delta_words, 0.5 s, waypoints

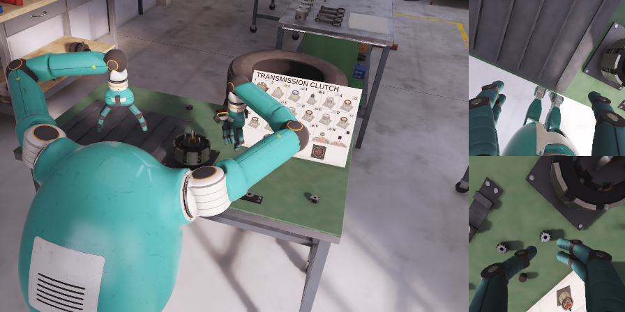R 64 855 1309, 0 100 1, -47 -1 88, 31, tips 0 -24 146, 12 24 147, -12 23 147. L -317 777 1248, 1 100 0, 99 -1 11, 126, tips 0 75 145, 12 -74 146, -12 -74 146. Base. Camera 945, 5 57 82, 100 -8 0

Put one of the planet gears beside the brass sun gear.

R right 7 down 28 tipaway 0t500500500i500500500m500500500 L right 0 tipaway 0t500501500i500500500m500500500 B500500500
